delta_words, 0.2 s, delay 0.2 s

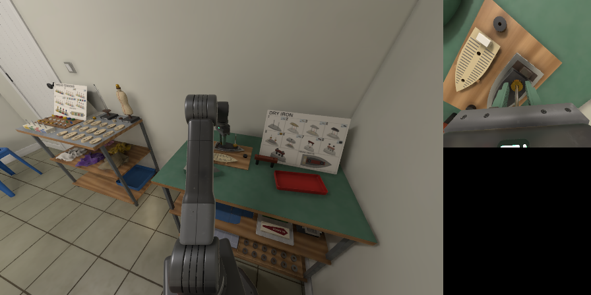R 5 542 796, 0 100 0, -44 0 90, 34. Camera 603, 0 60 80, 100 0 0

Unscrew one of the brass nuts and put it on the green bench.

R right 0 cw 52
